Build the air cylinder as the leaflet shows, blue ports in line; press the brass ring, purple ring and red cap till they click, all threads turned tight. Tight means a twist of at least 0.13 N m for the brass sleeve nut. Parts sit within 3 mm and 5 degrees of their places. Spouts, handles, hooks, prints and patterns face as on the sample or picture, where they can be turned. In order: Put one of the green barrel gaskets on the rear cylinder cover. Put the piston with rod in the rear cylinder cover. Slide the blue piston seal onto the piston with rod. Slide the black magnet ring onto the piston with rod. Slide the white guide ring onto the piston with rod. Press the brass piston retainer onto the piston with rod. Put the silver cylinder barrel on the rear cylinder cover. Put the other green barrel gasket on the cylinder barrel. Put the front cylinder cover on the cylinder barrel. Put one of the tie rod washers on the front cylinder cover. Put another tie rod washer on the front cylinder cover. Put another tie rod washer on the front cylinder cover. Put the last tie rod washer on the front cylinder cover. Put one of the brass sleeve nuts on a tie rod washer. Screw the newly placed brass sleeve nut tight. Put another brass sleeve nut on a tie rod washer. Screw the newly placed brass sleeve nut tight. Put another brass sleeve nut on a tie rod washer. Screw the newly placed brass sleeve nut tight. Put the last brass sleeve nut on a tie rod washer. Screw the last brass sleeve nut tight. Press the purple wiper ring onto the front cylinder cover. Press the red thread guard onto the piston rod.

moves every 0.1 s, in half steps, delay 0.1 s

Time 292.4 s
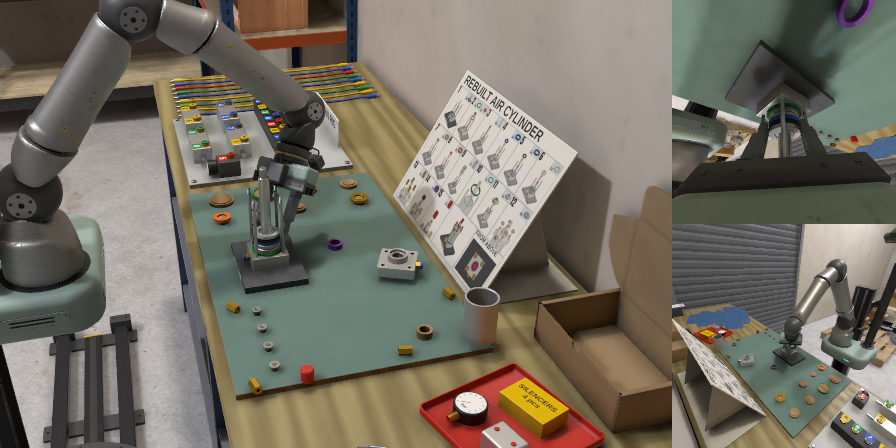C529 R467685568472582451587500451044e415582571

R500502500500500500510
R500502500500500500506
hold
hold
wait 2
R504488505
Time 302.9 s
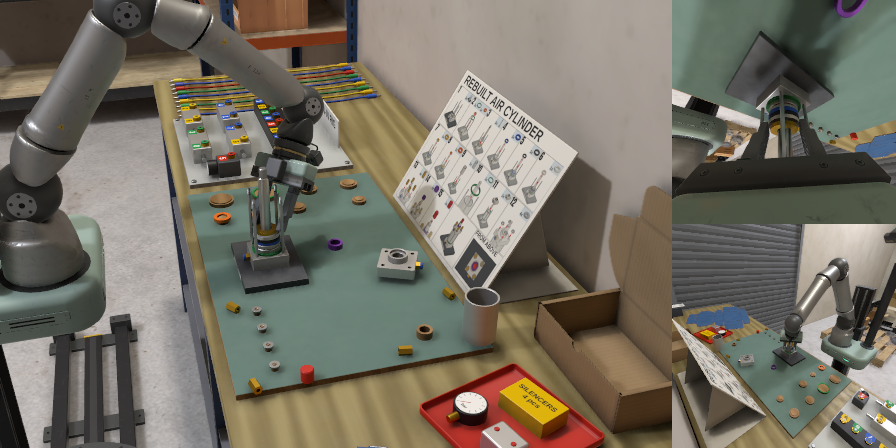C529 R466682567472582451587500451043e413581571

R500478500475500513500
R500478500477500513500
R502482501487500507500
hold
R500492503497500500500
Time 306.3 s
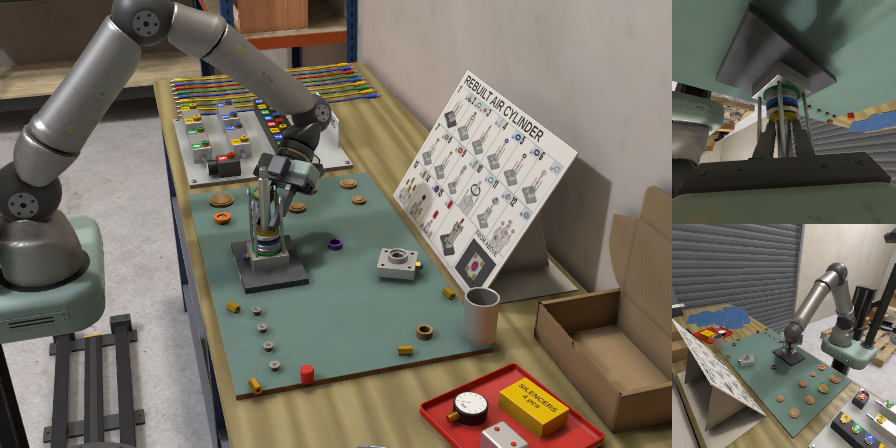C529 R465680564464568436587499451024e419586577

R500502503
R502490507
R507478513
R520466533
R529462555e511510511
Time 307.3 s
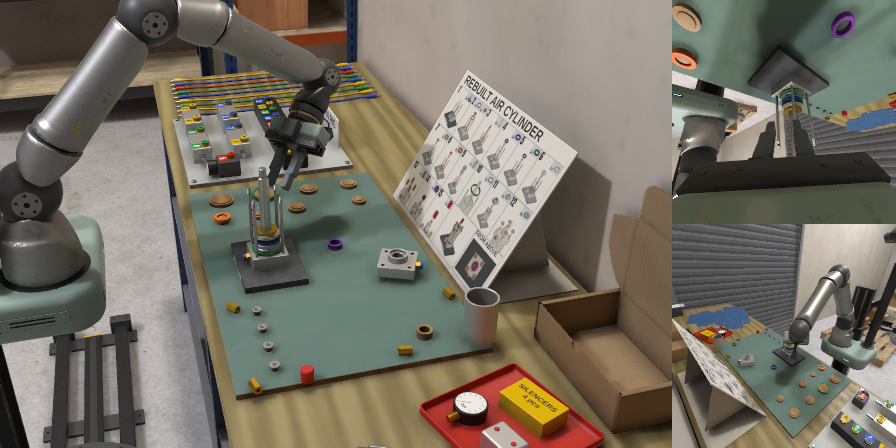C529 R468669585464569437587500451024e419587582

R422532559
R425540556
R429550554503500500524
R438562548
R447568540
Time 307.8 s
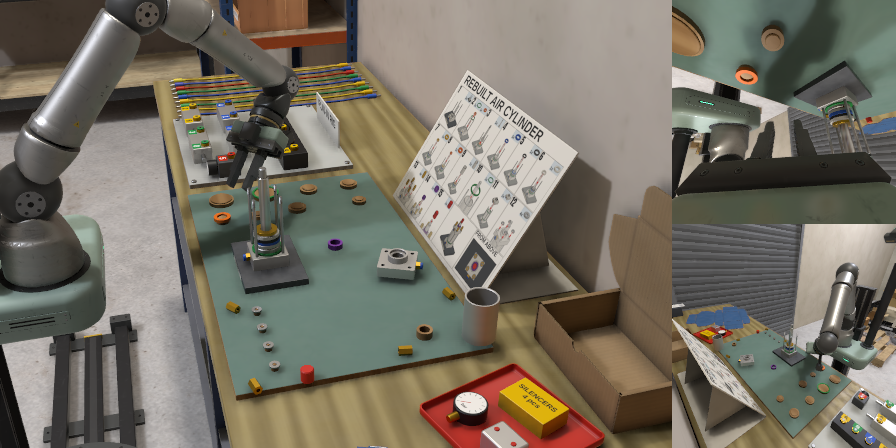C529 R447679600465569437587500451042e413585589

R463558529
R475540519
R490522507
hold
R500500500
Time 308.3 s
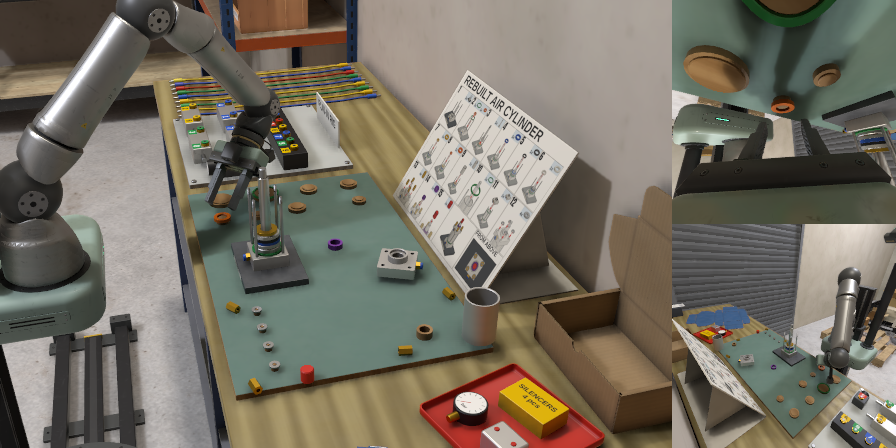C529 R438692607465569437587500451048e415589595

hold
hold
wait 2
R500514500
R500530500
R500530500
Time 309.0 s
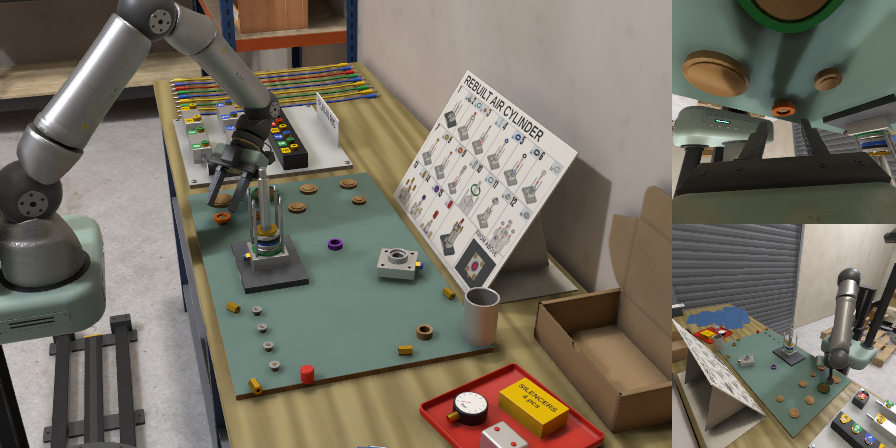C529 R438694607465570437587500451048e416589595

R500524500
hold
R500504500
hold
R500500500500500500483
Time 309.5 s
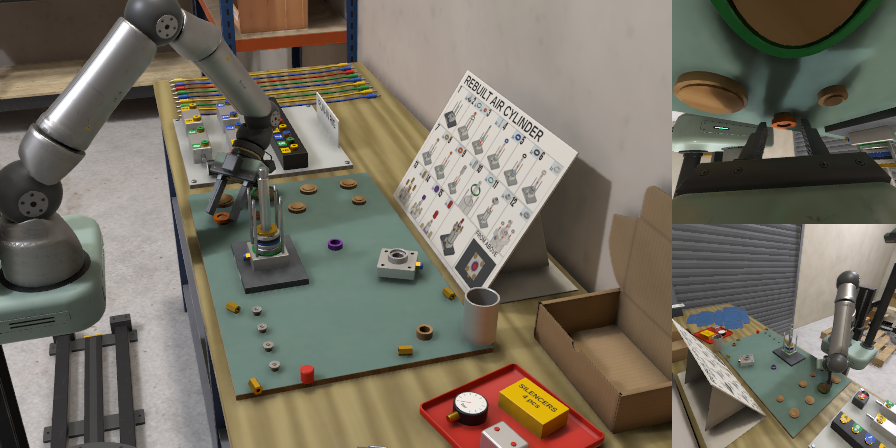C529 R438698607465570437587500451048e418592596

hold
hold
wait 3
R500492500
R500480500
R502462497
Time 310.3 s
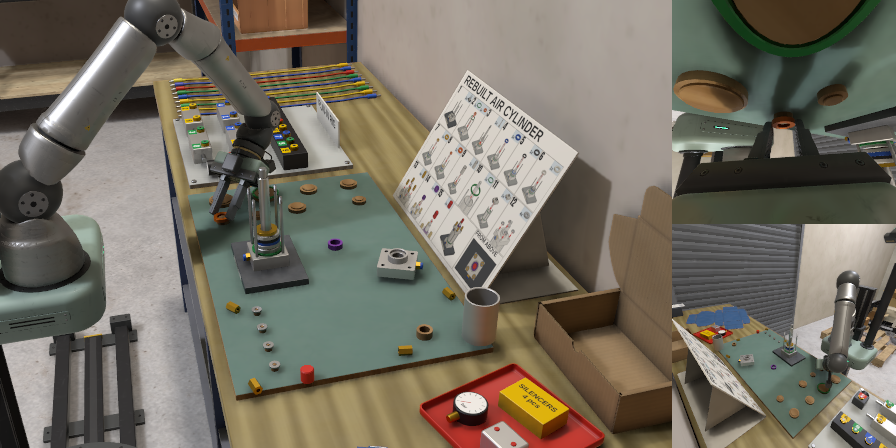C529 R438698607465569437587500451031e418591596

R506448492
R515438477
R526432459
R532428449
R533426447
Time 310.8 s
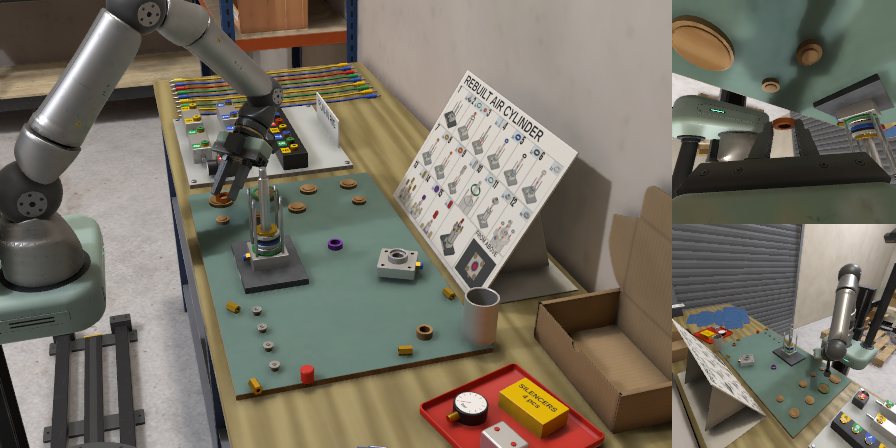C529 R441683602465570438587500451031e412584590

R533426447
R534424446
R533424447
R534426446
R537430442
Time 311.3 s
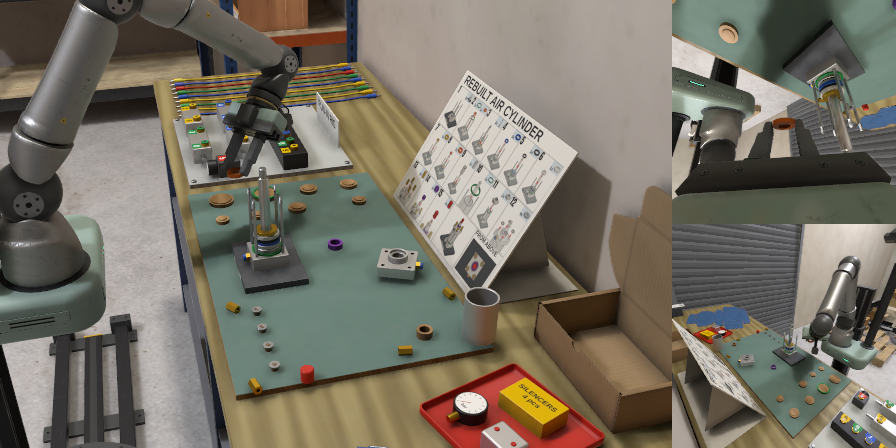C529 R450662587465570438587500451031e405577580

R540436438
R542452432
R543470430
R535488444
R525502461
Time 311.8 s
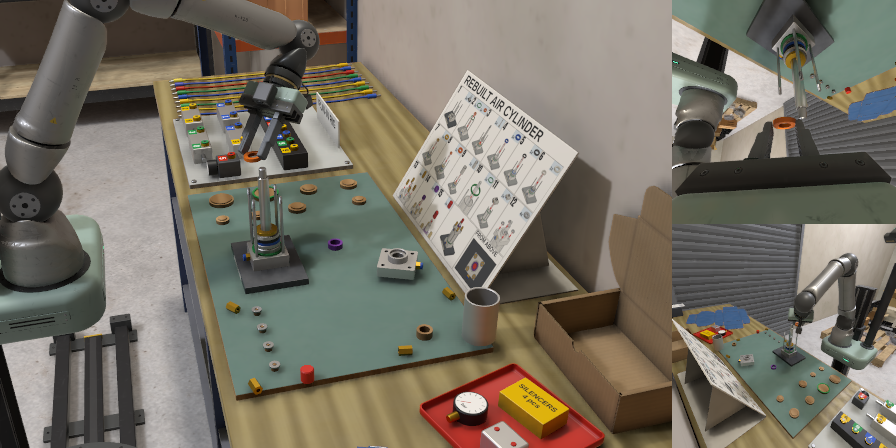C529 R461647570464570438587500451031e403576574

R513504480
R505502494
hold
hold
hold
hold
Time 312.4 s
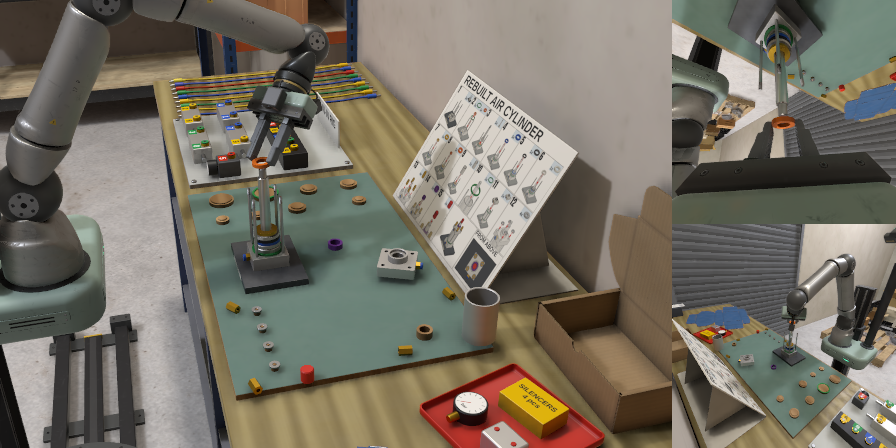C529 R465647564465569437587500451031e405576573

hold
R502506501
R502514501
R500524500
R498530499
R500532500
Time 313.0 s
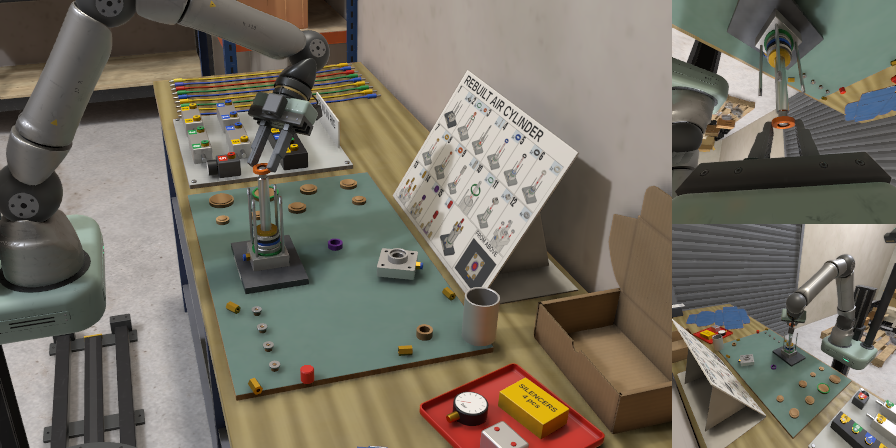C529 R465651564465569437587500451031e406577573

R502534501
R500544500
R500554500
R502562501
R500568503
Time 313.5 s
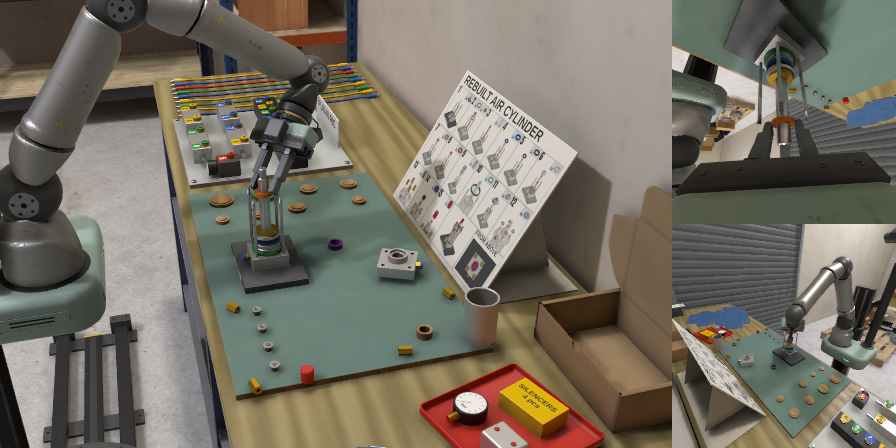C529 R465663564465569437587500451031e410579574

R499556502
R500538500e518512496
R500524500
R500518500
R500514500
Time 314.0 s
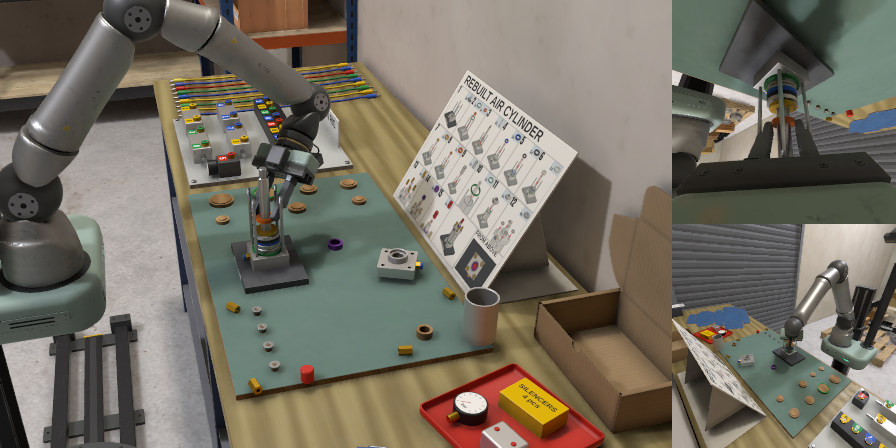C529 R465675564465569437587500451031e416583574

R501514498
R500514500
R500512500
R500508500
hold
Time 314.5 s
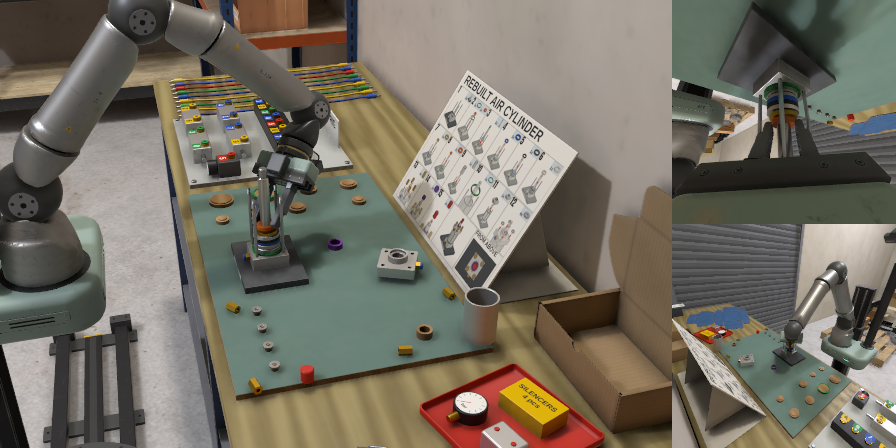C529 R465679564465569437587500451031e418585575

hold
R500500500500500500506
hold
hold
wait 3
R504490505
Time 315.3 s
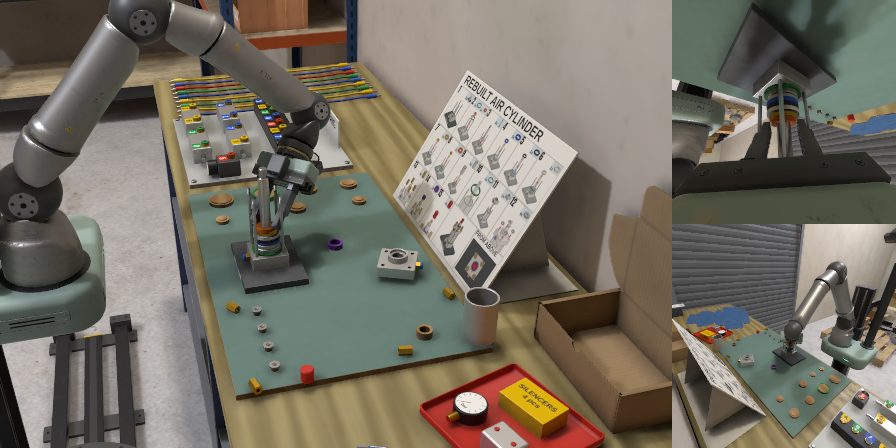C529 R465679564465569437587500451037e418585575

R507478513
R517468533
R530462550
R542458560500498500500
R553456556501492498500
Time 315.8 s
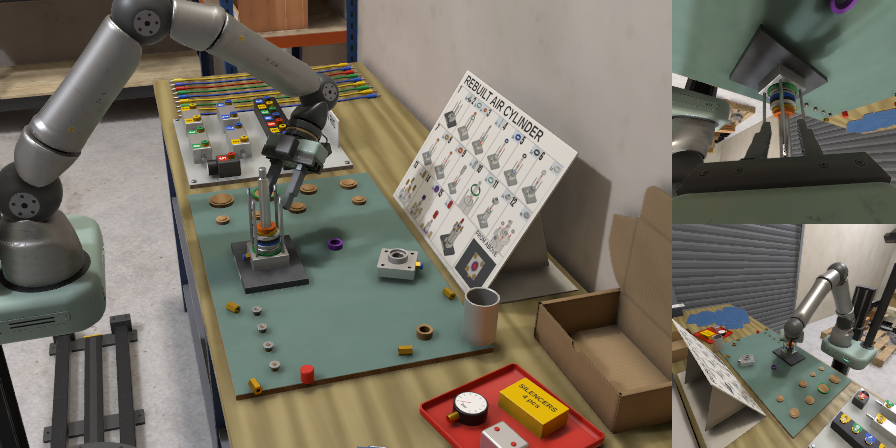C529 R470671573465570437587500451037e418586577

R569472522504480498500
R578488484506470499500
R582496465507466498500
R582496465505464496500
R582496465507464498500
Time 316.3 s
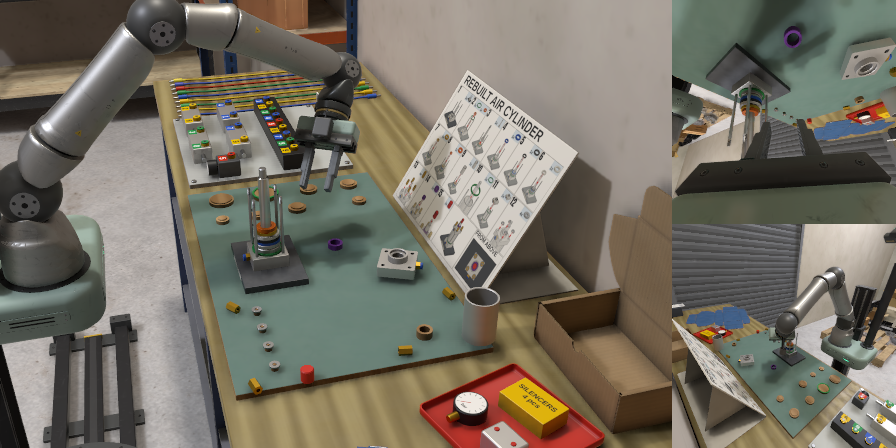C529 R490666573481573434596500473037e423590579

R582498465507464498500
R582498465507464498500
R584498466506464499500
R582498462507464500500
R577500458507464500532
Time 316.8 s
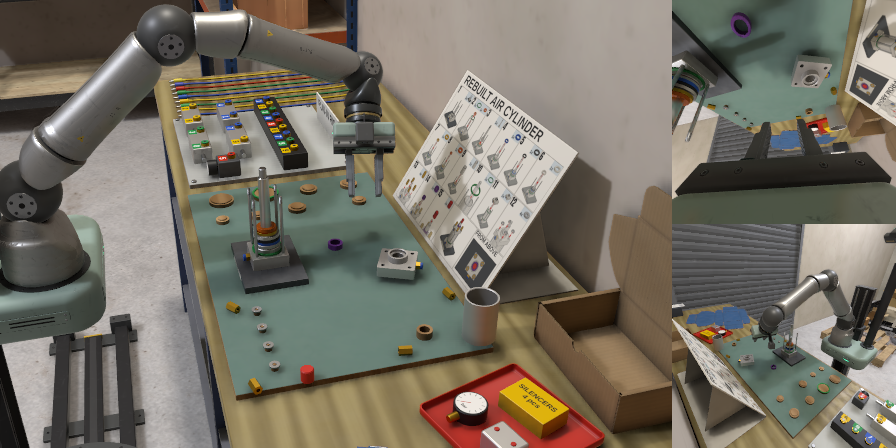C529 R513665564503577437600501506037e428594574

R572504452507464500500
R567508448507464500500
R562510442507464500500
R559514437507464500500
R553516430507466500500
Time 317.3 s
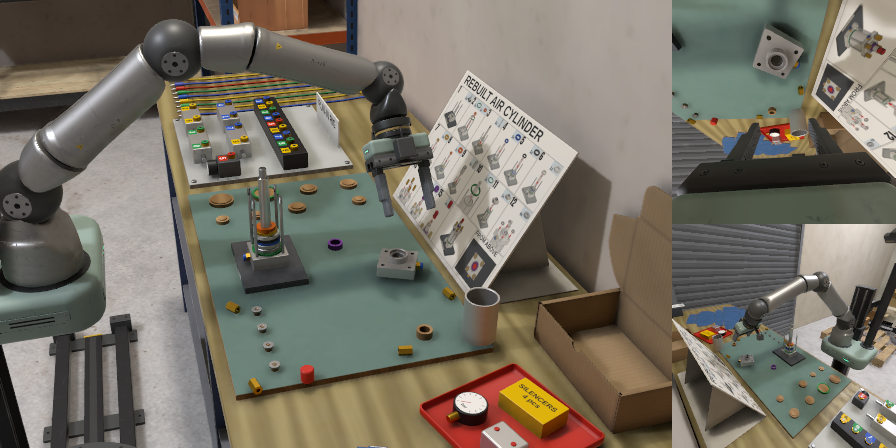C529 R532666550522581446592501539069e432597565

R549518426508466503500
R547520425506464505500
R547520425505464504500e514530433
R548518424506464502500
R548518424505464504500
